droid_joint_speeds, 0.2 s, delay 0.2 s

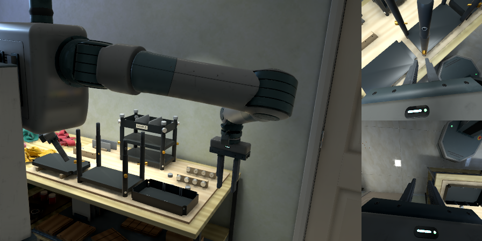R joints 81 71 -106 118 76 -70 -140, 467 -416 1017, 0 0 -100, -16 99 0, 40. L joints -41 77 -14 134 -162 40 -131, 324 389 925, 43 -18 -89, -34 -94 3, 25. Torso joints 916. Base. Camera -410 -917 1511, 75 61 -26, 64 -76 5

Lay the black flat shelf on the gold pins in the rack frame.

[0.00, 0.00, 0.00, 0.00, -0.01, 0.01, 0.00, 0.69, -0.20, -0.16, 0.23, 0.00, -0.05, 0.01, -0.02, 0.80, 0.003, 0.000, 0.000, 0.00]
